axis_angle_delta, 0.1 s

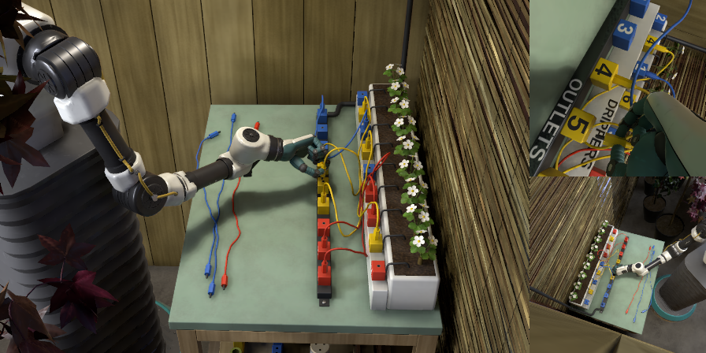R 505 -449 88, 17 -90 -39, 98 20 -3, 1, tips 16 35 106, 19 56 108, 7 45 62, -10 43 55, -22 42 51. Base. Camera -593 -1267 1242, 55 52 -65, 66 -75 -4

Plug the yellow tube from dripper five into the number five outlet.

position: 0.0 0.0 0.6; rotation: -0.77 0.25 -0.59 0.1; gripper: 0.0; thumb: 0.3 1.6 -0.8; index: 0.3 -1.5 -0.9; middle: 0.0 0.0 -0.1; ring: 0.0 0.0 0.0; little: 0.1 0.0 0.0
base: 0.0 0.0 0.0
